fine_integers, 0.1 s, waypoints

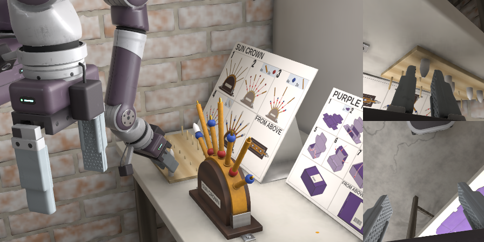R 334 -104 1074, 0 0 -100, 0 100 0, 94. L 169 498 804, 21 61 -77, -94 33 0, 24. Base. Camera 653 -516 1317, -37 86 -34, 92 38 -5
33368,-10387,107399,2,-31401,16,9400,16948,49791,80407,-14588,20540,5293,2391,0,0,0

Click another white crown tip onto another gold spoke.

33395,-10411,107379,2,-31405,1,9400,17221,50611,79297,-14542,20688,5227,2391,-36,-1,2
